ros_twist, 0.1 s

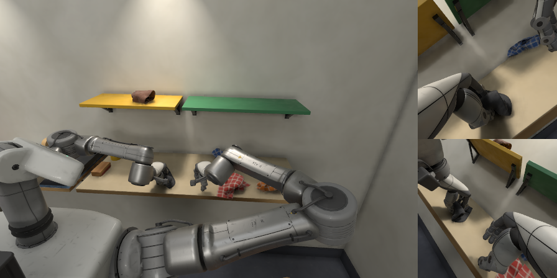R 502 -294 68, 29 11 -95, 89 35 31, 38, tips 14 24 134, 25 78 136, 6 78 135, -11 79 131. L 568 -114 22, 35 -3 -94, -93 6 -35, 6, tips 17 -40 133, 24 -62 135, 7 -63 135, -11 -60 131. Base. Camera -238 -360 622, 91 4 -42, 5 -100 2

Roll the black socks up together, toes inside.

right_twist: {linear: {x: 0.000, y: 0.000, z: 0.000}, angular: {x: 0.00, y: 0.00, z: 0.00}}
right_gripper: {position: 0.038}
right_thumb: {thumb_x: 0.000, thumb_y: 0.000, thumb_z: 0.000}
right_index: {index_x: 0.000, index_y: 0.000, index_z: 0.000}
right_middle: {middle_x: 0.000, middle_y: 0.000, middle_z: 0.000}
right_ring: {ring_x: 0.000, ring_y: 0.000, ring_z: 0.000}
left_twist: {linear: {x: 0.004, y: 0.000, z: 0.005}, angular: {x: 0.03, y: -0.15, z: 0.00}}
left_gripper: {position: 0.000}
left_thumb: {thumb_x: -0.001, thumb_y: 0.024, thumb_z: 0.003}
left_index: {index_x: -0.001, index_y: -0.010, index_z: 0.003}
left_middle: {middle_x: 0.000, middle_y: 0.000, middle_z: 0.000}
left_ring: {ring_x: 0.000, ring_y: 0.016, ring_z: 0.001}
cmd_vel: {linear: {x: 0.000, y: 0.000}, angular: {z: 0.00}}
